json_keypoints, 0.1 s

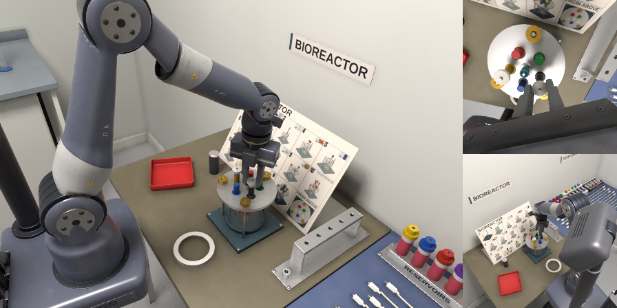R 466 7 196, -1 0 -100, 67 -74 -1, 25. Base. Camera 132 -557 772, 35 72 -60, 91 -42 2
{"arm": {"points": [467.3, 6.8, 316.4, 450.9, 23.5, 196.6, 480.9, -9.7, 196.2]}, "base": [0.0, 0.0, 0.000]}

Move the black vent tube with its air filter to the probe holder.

{"arm": {"points": [468.2, 6.7, 345.2, 454.3, 21.1, 225.3, 480.1, -8.0, 225.1]}}
